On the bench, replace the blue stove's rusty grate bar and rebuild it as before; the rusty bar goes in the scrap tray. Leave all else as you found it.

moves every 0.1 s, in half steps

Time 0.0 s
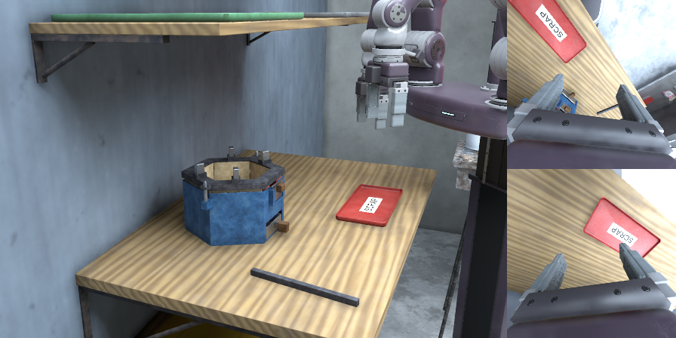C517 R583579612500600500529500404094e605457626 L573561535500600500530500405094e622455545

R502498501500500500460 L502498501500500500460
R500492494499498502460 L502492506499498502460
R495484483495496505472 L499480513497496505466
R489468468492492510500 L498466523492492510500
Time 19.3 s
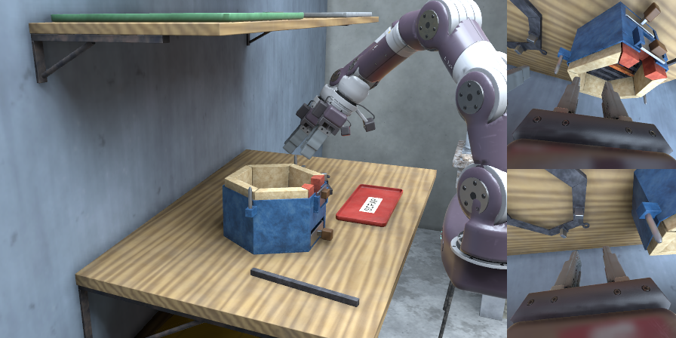C517 R521590591437577508488501401040e607507556 L528582547444583507491502400040e586506485

R467470399497478497500 L461498390496480491500
R473476397498480499500e495498483 L463502392496480491500e488468462
R479488406499480498500 L466508401498482492500
R486496417499482498500 L471510413498484494500
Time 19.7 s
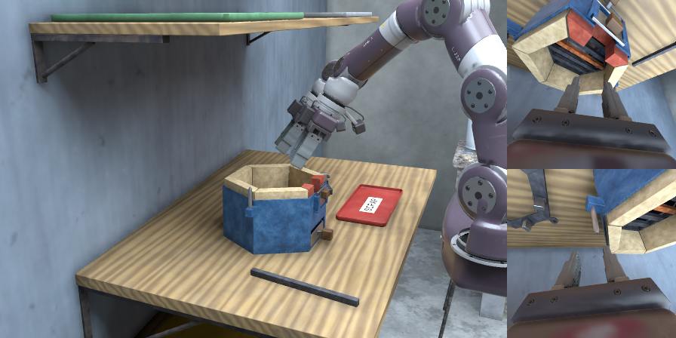C517 R515585571438579499502500400040e607505549 L520582525449586499505501400040e584500475

R494502437499488498500 L478510433497488497500
R497502457498492501500 L486506454497492497500
R501502479 L494504477498496499500
R500500494
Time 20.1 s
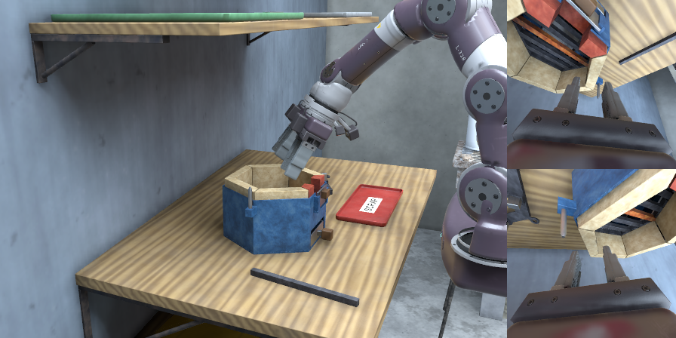C517 R514586561439579495509500400040e606505546 L517584515451587495510500401040e583499472

hold
hold
R498504499 L497506497
R493512496 L493516496501500502500
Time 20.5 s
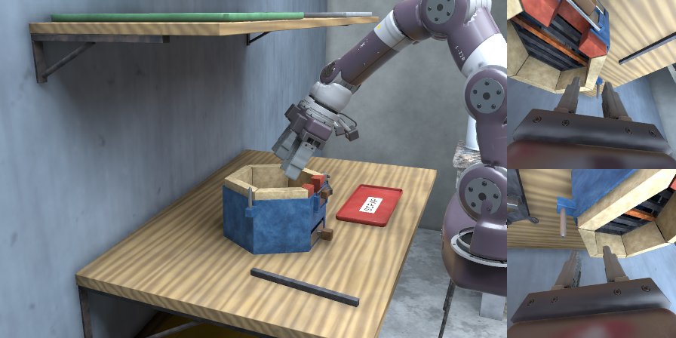C517 R513587561439579494509499400040e606505546 L516585515451587494511499401040e583500472

R484522496502500499500 L486526493503502503500
R481528497 L484534494
R481526499 L482532494
R485522498501502502500 L484528496
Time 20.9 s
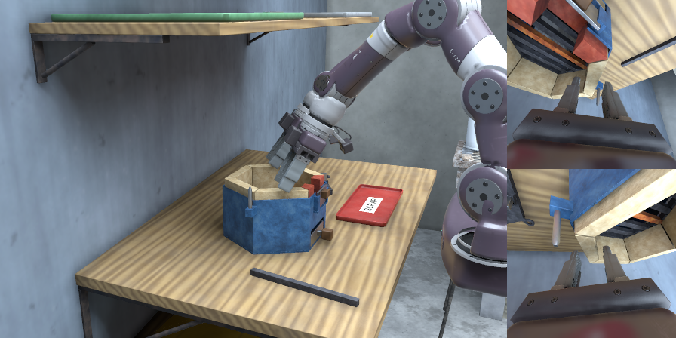C517 R509592561439579495509500400040e601509547 L513592514450587495510501401040e580502474

R489514499 L489520499
R493508498 L495512497
L499504498
hold
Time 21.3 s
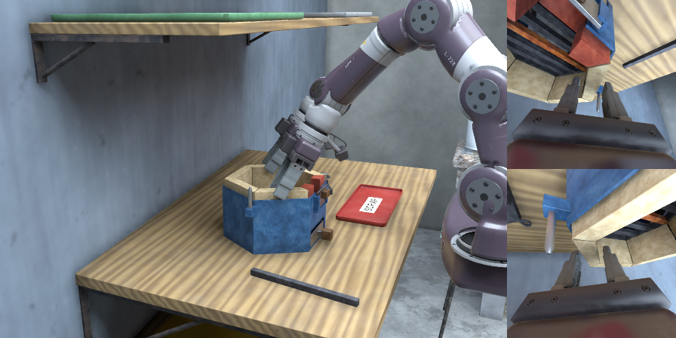C517 R507595560439579495508500400040e599510547 L511595513450586495510501401040e578503476

L502498499
R502498499500500500460 L502498499500500500460
hold
hold
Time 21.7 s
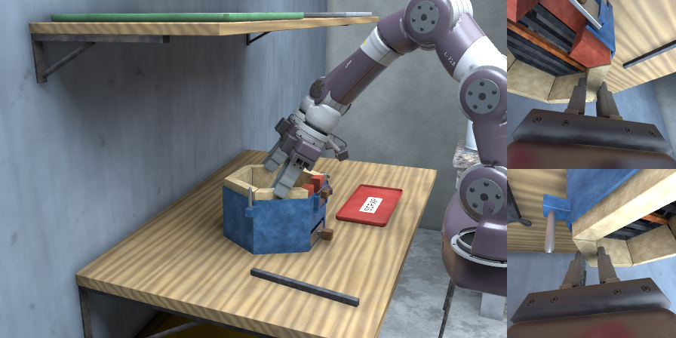C517 R507595561439579495508500400022e599510547 L511595513450586495510501401022e578503476

hold
L501496498
R502490499 L502484499
R502478499 L502468499
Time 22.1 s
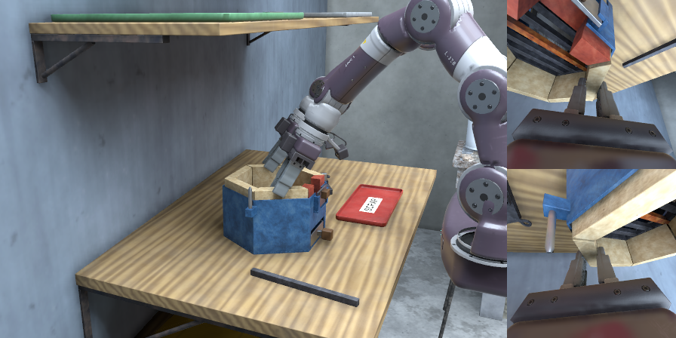C517 R507594561439579495508500400022e599510547 L511593513450587495510501401022e578503475

R502458499 L502450499
R503446497 L504436499
R503440497 L504432499
R502442499 L502436499
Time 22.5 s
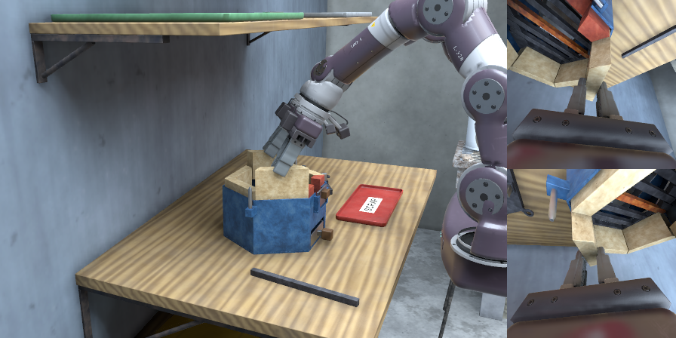C517 R508584560439579495508500400022e602506546 L511581513450587496510501401022e582500471

R500452500 L499450498
R501462502 L497460495
R500476508 L492462486
R500488516 L489462474501500502500
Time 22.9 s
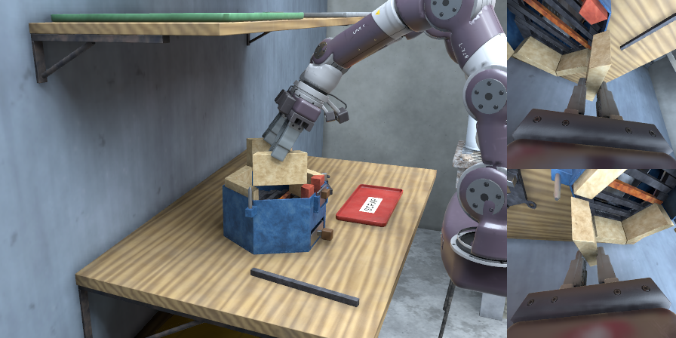C517 R507577561439579495508500400022e604504546 L510574512450587495510501401022e584498468

R498500525 L481468458
R497506534 L471480444
R493514543 L459498432
R490522548 L454518429
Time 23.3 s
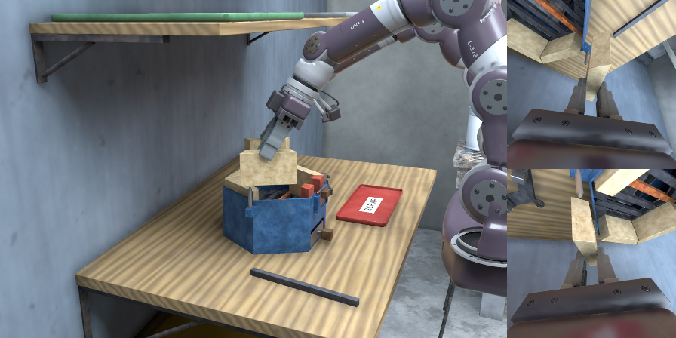C517 R506580570439579495508500400022e602507549 L502571499450586496510501400022e584496464

R482536550 L449542433
R474548550 L449562439
R466558544 L447572450
R459564533 L449580456
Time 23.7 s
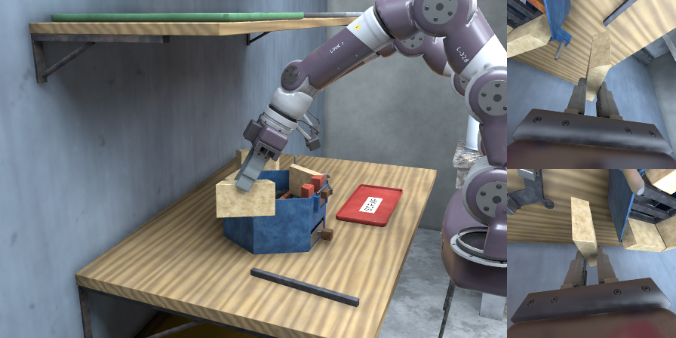C517 R499591580439579495508500400022e594515556 L490584487450586496510501401022e576499463

R455566526 L448580458
R456564522 L448580460
R465562517 L449580464
R475558515 L456578466
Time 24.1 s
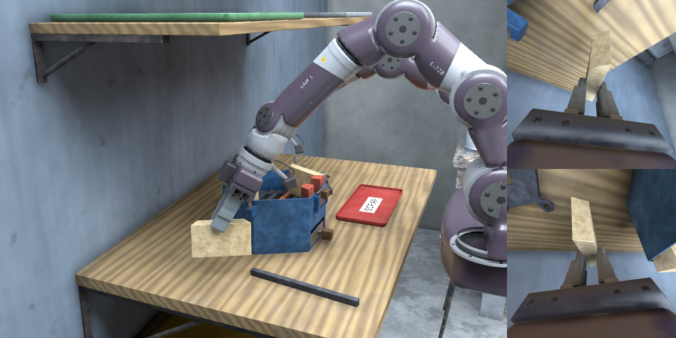C517 R490606584439579495508500400022e584527561 L479602479450586495510501401022e562507464

R487548507 L472568479
R499536502 L489556488
R504522499 L501538496
R506512498 L504520501
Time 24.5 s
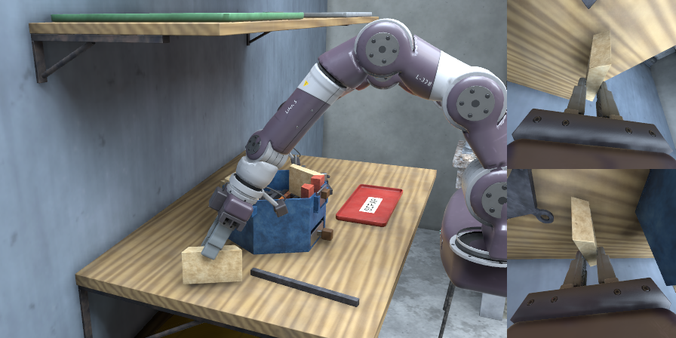C517 R489613585439579495508500400022e580534563 L476613477450586495510500401022e554515465

L505508503
R504500499
hold
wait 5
R502500499500500500518 L502498499500500500518
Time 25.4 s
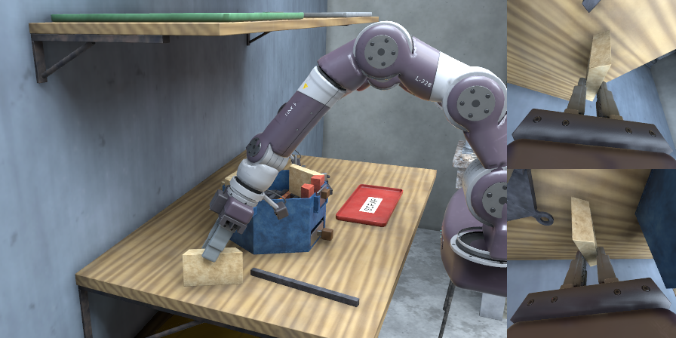C517 R489614585439579495508500400022e580534563 L476614477450586495510501401022e553516465

hold
hold
hold
hold
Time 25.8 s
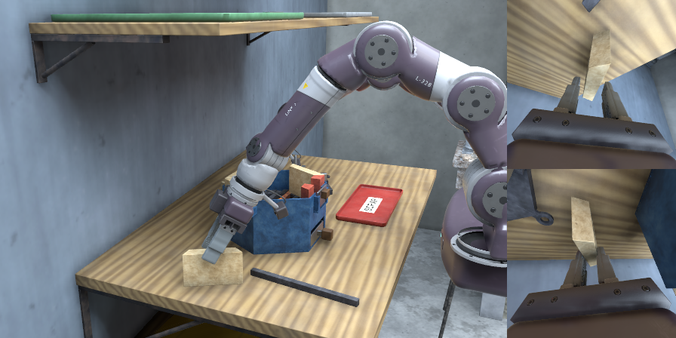C517 R489614585439579495508500400033e580534563 L476614477450586495510501401040e553516465

hold
R506492500 L506492500
R515480500 L513482501
R523472500 L517474502
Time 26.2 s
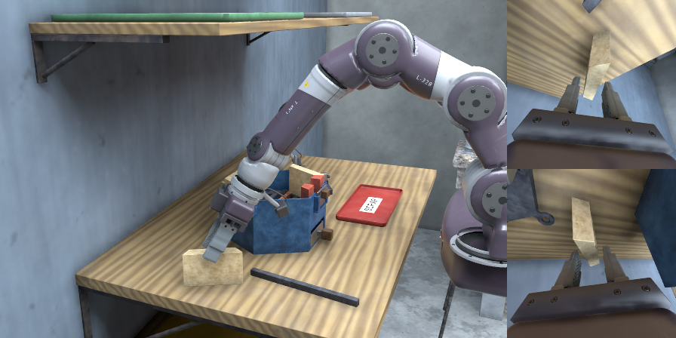C517 R490613585439579495508500400040e581533563 L477613477450586495510501401040e554515465

R525468502500502500500 L521466501
R527466501499508498500 L522460505500504500500
R533460500499516498500 L522450513500506500500
R537452492499524498500 L519440524501512502500
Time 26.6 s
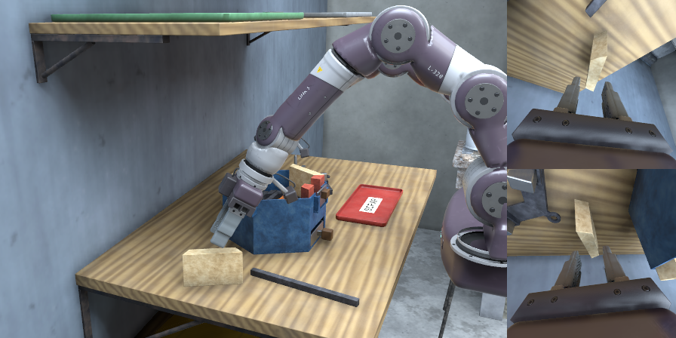C517 R496606586439579499502500400040e586525561 L481604479449586497508501400040e560509464

R540446485497526497500 L516430537501518502500
R536446480497526497500 L510428547501524502500
R532452479499524498500 L504436555502530501500
R527460476499522498500 L500448556503532503500
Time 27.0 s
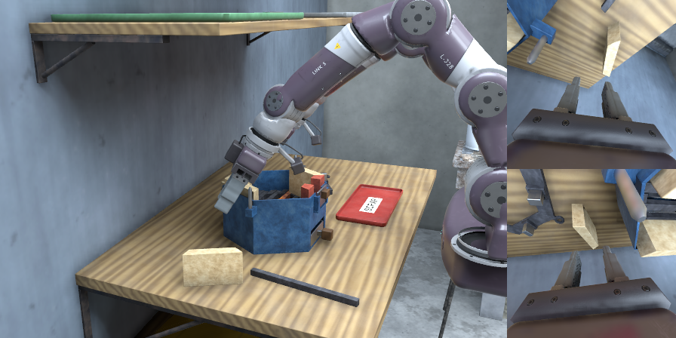C517 R503595582441580509483499401040e593514554 L483590488448585506491501400040e567503464

R526464474499522496500 L501460551503532505500
R525466471499520496500 L504470547502532506500
R525468471499520496500 L505478542501532504500
R525470471499522496500 L508486539503532503500
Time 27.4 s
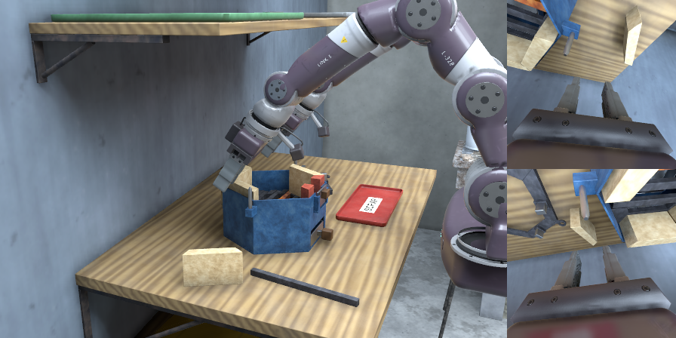C517 R508588576444581517469499405040e599508548 L483584498448584519468502405040e569501464

R525470469499524496500 L510490539503532503500
R528472466499524498500 L514492538502530506500
R532474465498526499500 L518496537502530506500
R535478462497530497500 L520498536503532503500
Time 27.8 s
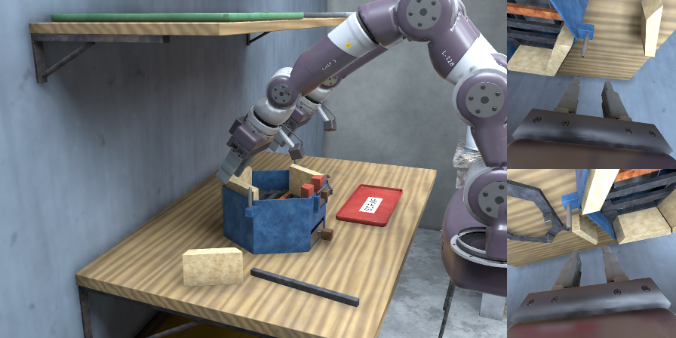C517 R513582569449582526453499412040e604504542 L485582506451582531448501414040e569501464

R541482458499534496500 L522502536503532503500
R545492451499534496500 L524504535503530503500
R550504446497536497500 L528506536501532504500
R553514443497536497500 L529506532501530504500
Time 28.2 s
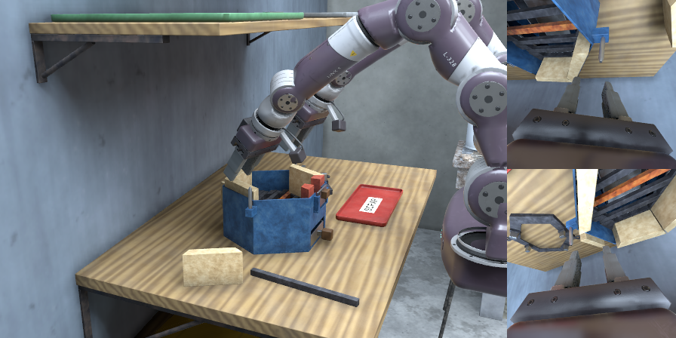C517 R522581559459584536432499426040e608501536 L490584514458580542430501428040e569502465

R554522445499532496500 L526508526501526504500
R547522450499526496500 L520508522502522501500
R536520464497520497500 L514506515502516501500
R523514477497512497500 L510504508
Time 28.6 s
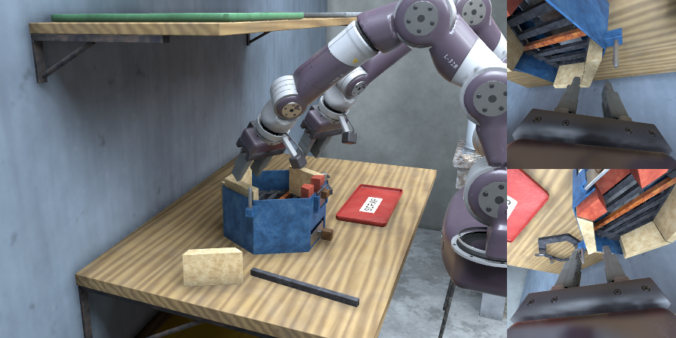C517 R531584550467584543420500440040e610502531 L494585518463579549420500440040e569504465

L505500503500504500500
hold
R502500499
hold
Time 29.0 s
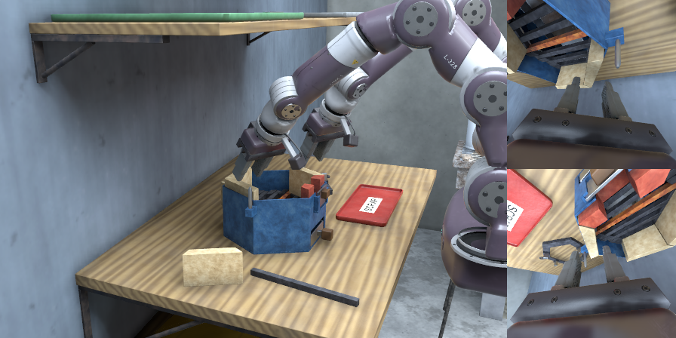C517 R532586548470585543418500443040e609502530 L494586519465579550419500442040e569504465

R501506502 L503504503
R496518509501500502500 L499516511501498502500
R490530515 L493526520
R487538520 L488534524
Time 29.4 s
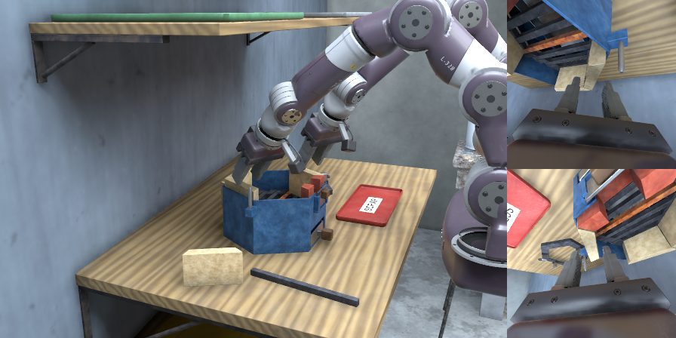C517 R532589549469585543418500443040e607503531 L494588521464579550419500441040e567506467

R489534520 L487532522
R493524514 L491522515
R498512507 L498510507
hold
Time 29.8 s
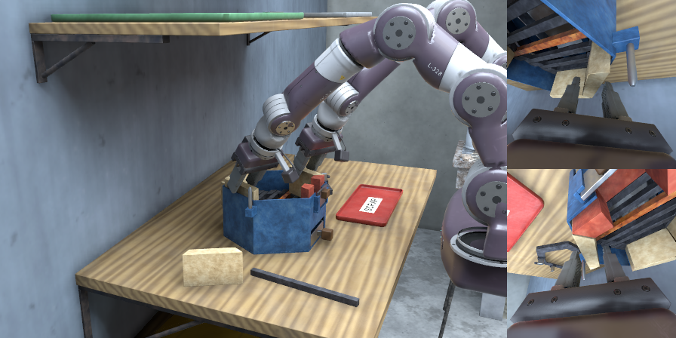C517 R529596552469585543418500443040e603506531 L491595525464579550419500441040e563509470

L502498501
hold
R502498499500502500460 L502498499500500500460
hold
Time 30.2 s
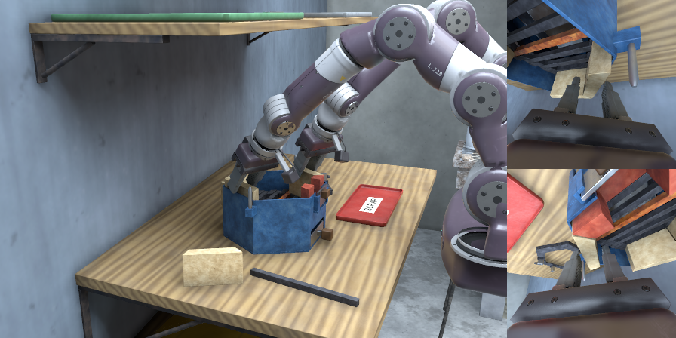C517 R529596552469585543418500443023e603506531 L491595525464579550419500441032e563509470

hold
hold
R502492499 L502490501
R502478499 L502478501
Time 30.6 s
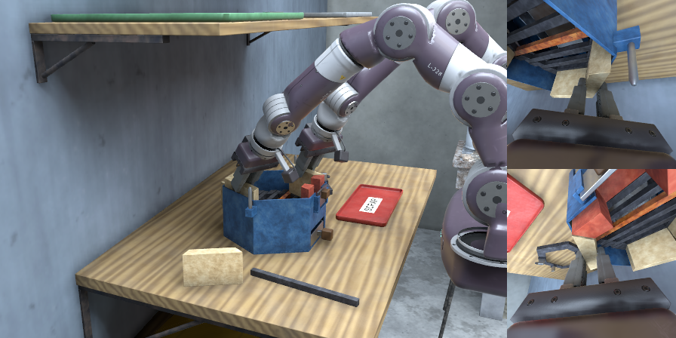C517 R529595552470585543418500443022e603506531 L491594525464579550419500441022e563509470

R502458499 L502460499
R504442499 L504442499
R504436499 L504436499
R502440501 L504442499
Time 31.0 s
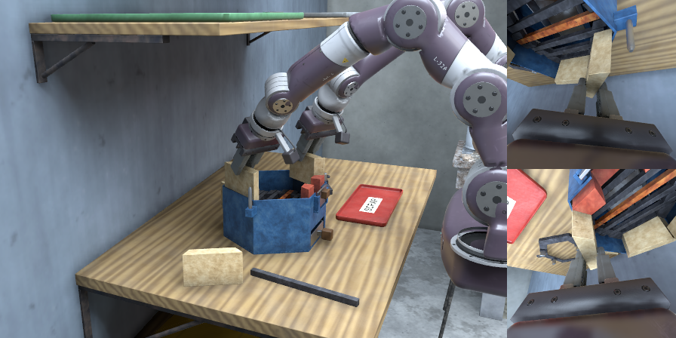C517 R529585552470585543418500443022e607503532 L491585525464579550419500441022e566505468

R507458504 L498458499
R517476508 L488474493501502502500
R528490511 L480488487500504500500
R540498512 L474496478500506500500
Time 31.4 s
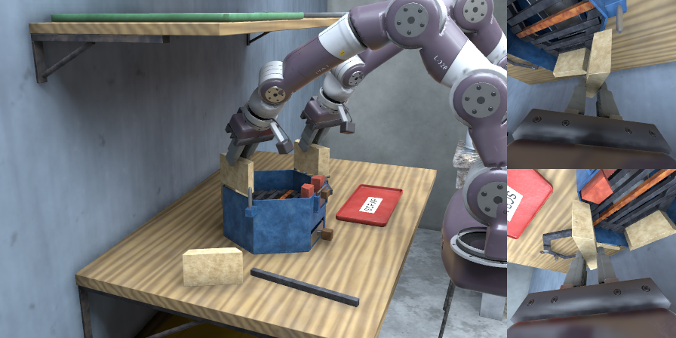C517 R533580554469585543418499443022e612500533 L488579523465579550418500443022e566504467

R554506509 L468504471501508502500
R564520500 L460514465501510502500
R568536484500500500500 L460532459501510502500
R566552466 L463554454500514500500
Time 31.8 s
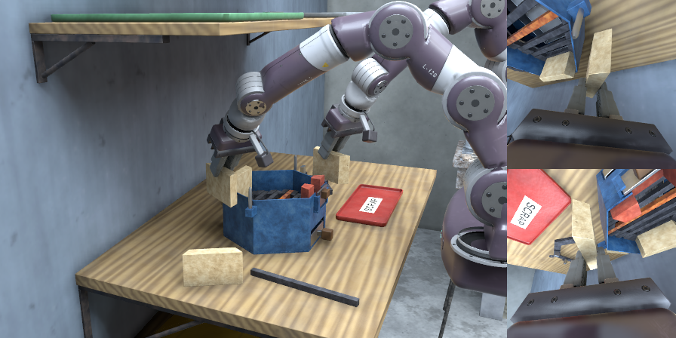C517 R545586553469584543418499443022e620498533 L479585515469579553414500450022e558508465

R561564451e506504484 L471572452500516500500
R555568440e488508478 L481582451500518500500
R545570436 L492582454501516502500
R538572438 L499576463501514502500
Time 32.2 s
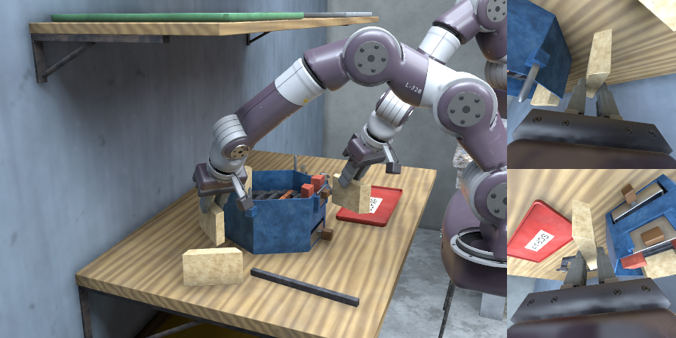C517 R555601540469584544418499443022e619500529 L475602506476578557408500461022e547518461

R527568452 L502562477500510500500e467532492
R515562471 L503548489e473524499
R507548488 L503534497
R503530497 L504522499
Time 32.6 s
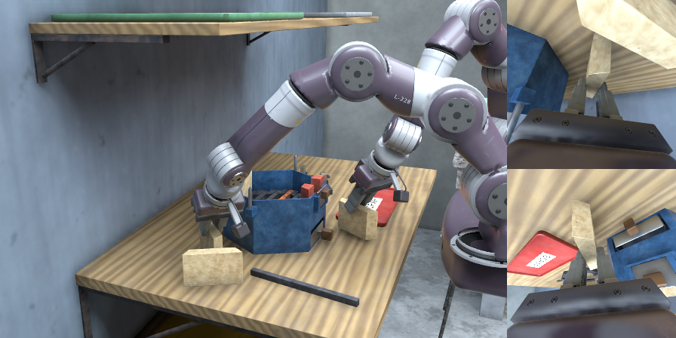C517 R558613535469585543418499443022e612506523 L475612503478579558407500464022e542524460

R504512501 L504510501
hold
R502498499
hold
hold
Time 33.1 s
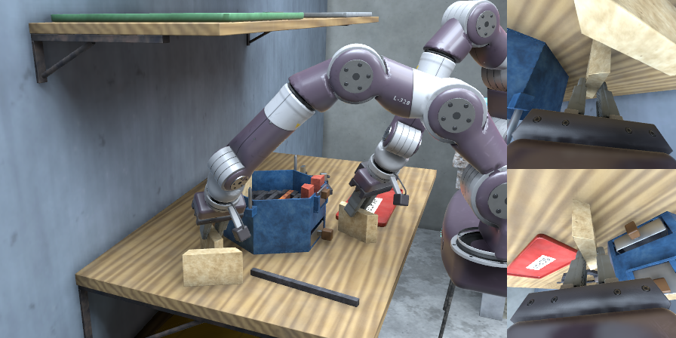C517 R558615535469585543418499443022e611507523 L475614503478579558407500464022e541525461

hold
hold
R503496503
hold
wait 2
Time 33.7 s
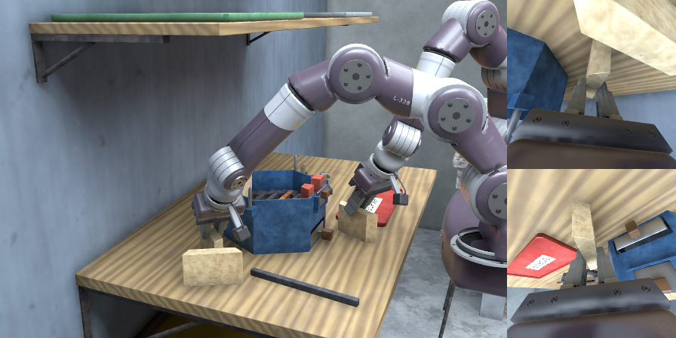C517 R558615535469585543418499443022e611507523 L475614503478579558407500464022e541525461

R504500501501500502518 L504496501500500500518
hold
R504498501500500500500
hold
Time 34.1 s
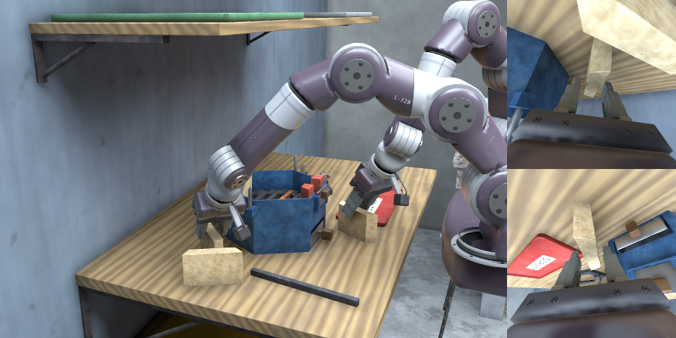C517 R558615535469585543418499443040e611507523 L475613503478579558407500464040e541525461

R503494497 L501496498
R508482492 L504488493
R513472486 L507480488
R513472486498502501500 L510474483
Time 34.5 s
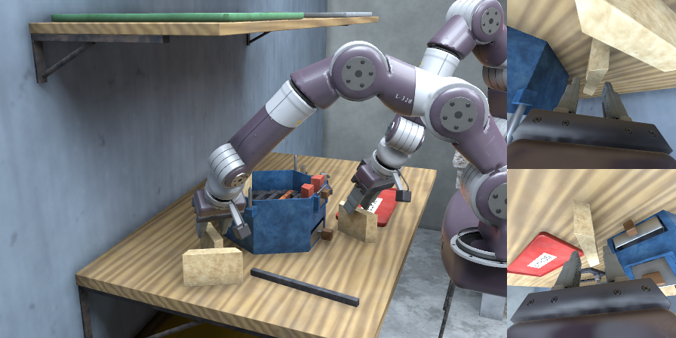C517 R559611534469585543418499443040e614505523 L475611502478579558407500464040e542523460

R511472487494506500500 L512472482
R509468487488514501500 L513472480498498499500
R503464489484520502500 L521474476495494497500
R496454491480524501500 L533470469495490495500
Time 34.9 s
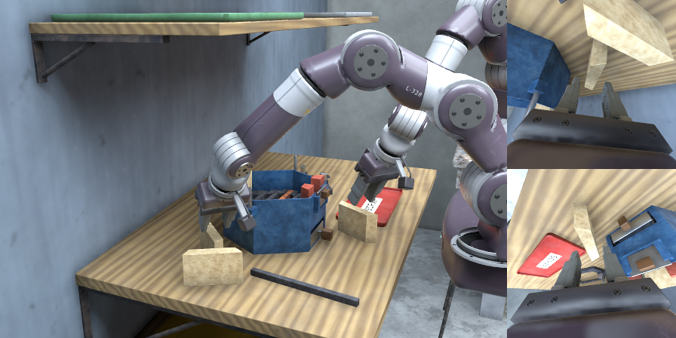C517 R560605531472588539413494451040e619502525 L478606497477580556408500462040e546518457

R486448495476528502500 L548472461494488491500
R475444500474528503500 L561478455491484490500
R460446506476528504500 L569488455491482488500
R449448511476528504500 L571498456488480487500
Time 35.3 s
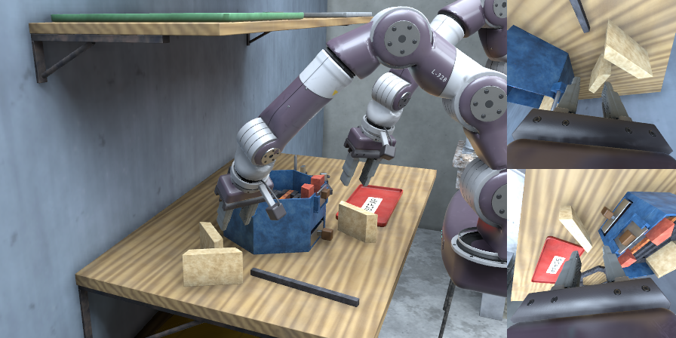C517 R556595530477593529406486468040e621498529 L488602489476583550412503453040e557510455

R442454517476528504478 L573510456488478487489
R437460519476528504500 L574520458488478487500
R433468520477528506500 L572528460488478485500
R428476519475528507500 L572534460488478485500
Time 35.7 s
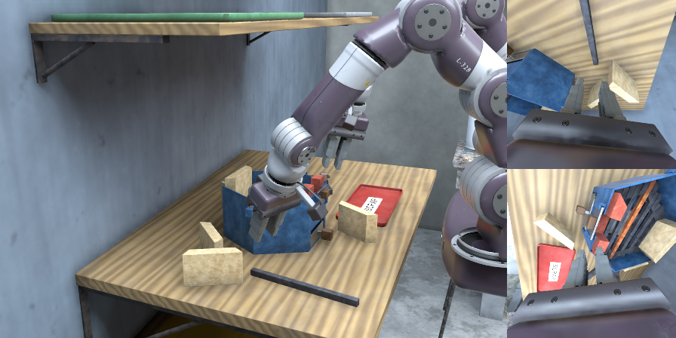C517 R541585534479597515402479495018e615499532 L504605479477589538422507438029e566505453

R427490519474528505500 L570536461488478485500
R426506517476528504500 L571536463488478485500
R425526515476528502500 L569534463488478487500
R426546511476528502500 L569534463488478487500
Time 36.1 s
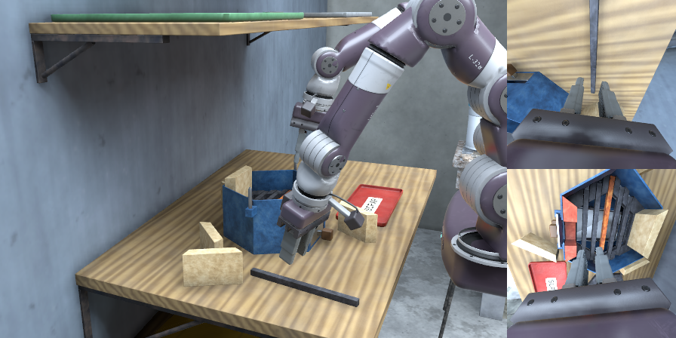C517 R525586538479598502404479519018e602505536 L518613471481594528434509425029e570503452

R435560505475526500500 L564532467489480488500
R446568500477524500500 L554530471491484488500
R462562496482518501500 L542522479492488492500
R476546494488514501500 L531516486494490493500
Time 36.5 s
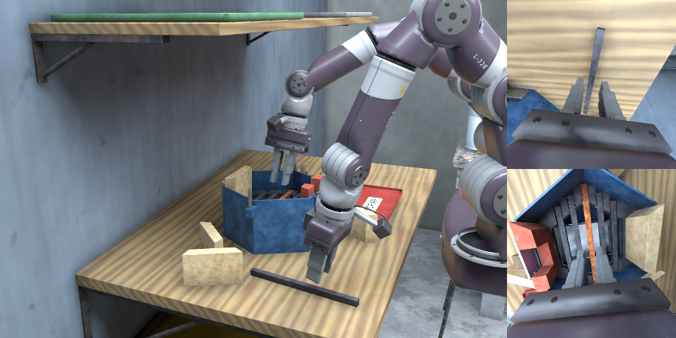C517 R513599539479597489409485538018e588515539 L529619465485597520445508417029e572503452

R490526494494508502500 L520510491
R499510496
hold
hold
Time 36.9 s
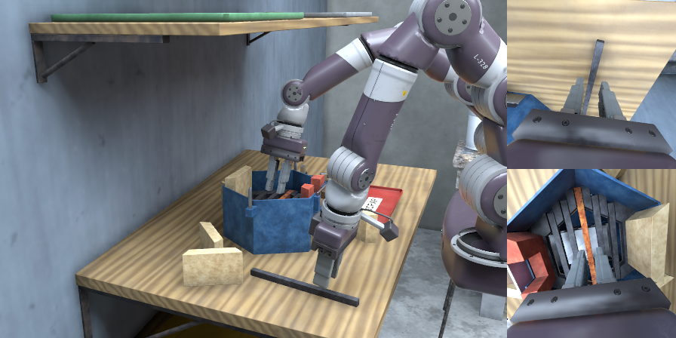C517 R511603538478597487410485541018e586517540 L531621464486597518447508416029e572503452

hold
hold
R504506501498502499500 L491502506
R504516501497502497500 L479506516499498498500
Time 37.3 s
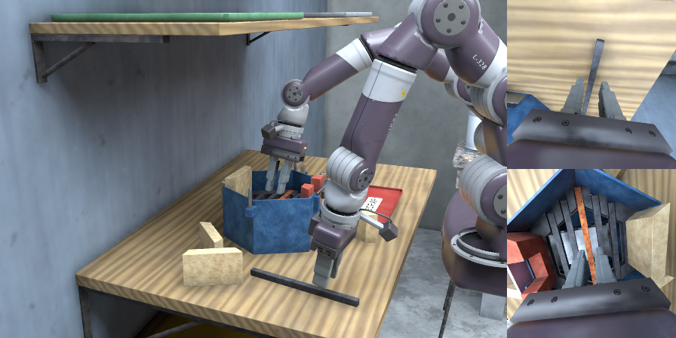C517 R511603538478597487410486542018e586517540 L530621464486597518447508416029e571503452

R502528501496500493500 L463510524
R502534499496500493500 L454514531
R502532499 L463518526500500500500
R504526501498502499500 L479522516
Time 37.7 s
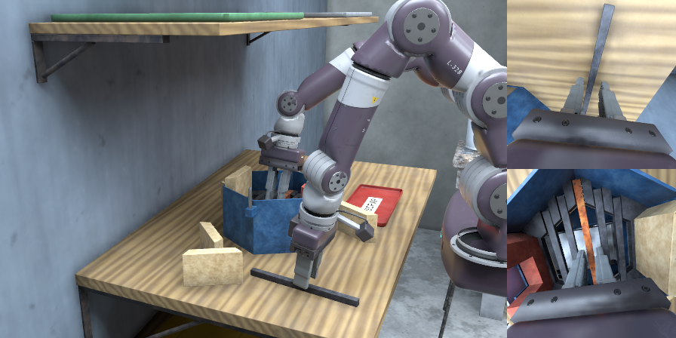C517 R511610538483597485410490542018e582521540 L522625470488598517447509415029e562507455

R506518500 L494520508
R504510501500500500500 L501516504
R502504499 L502508501
hold
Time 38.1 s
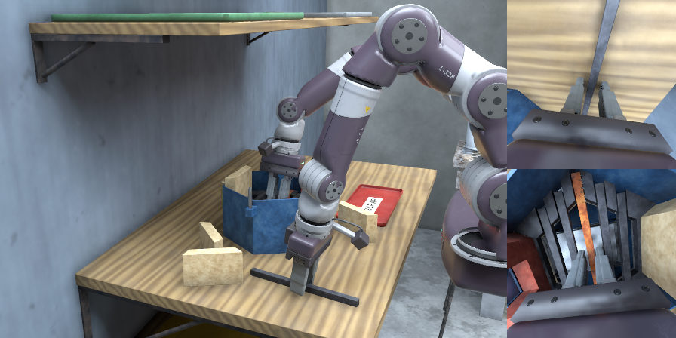C517 R511613538483597484410491543018e581523541 L521628471488598518447509415029e559510456

hold
R502498501500500500482 L502498499500500500471
hold
hold
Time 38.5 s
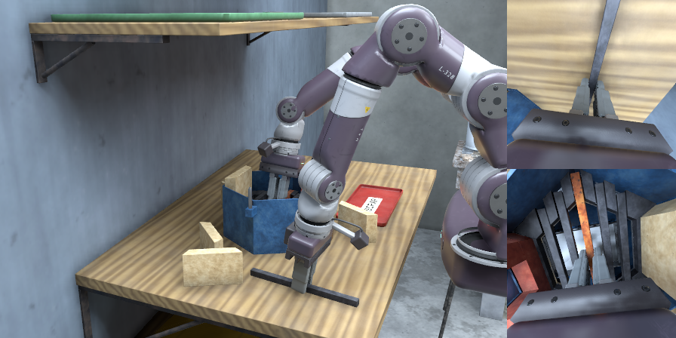C517 R511613538483597484410491543012e581523541 L521628471488598518447509415012e559510456

hold
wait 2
R502484501501500504500
R502468501502500506500 L502496501
R502448499504500509500 L502488501
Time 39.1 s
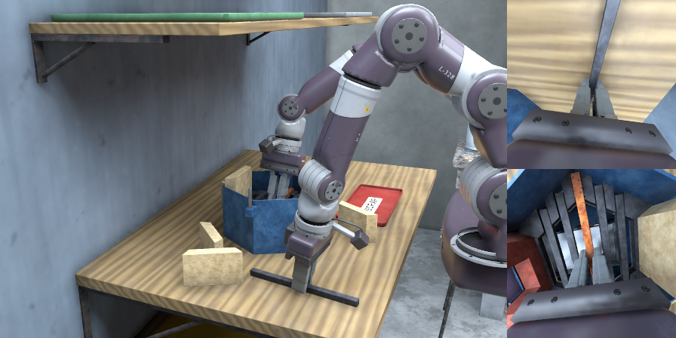C517 R511611538481597485410489543012e583521541 L521628471488598518447509415011e559510456

R502436499505500511500 L502474501
R504432501505500511500 L502462501499506502500
R506440500504500509500 L502452501499514504500
R509456502503500505500 L503434505499524504500
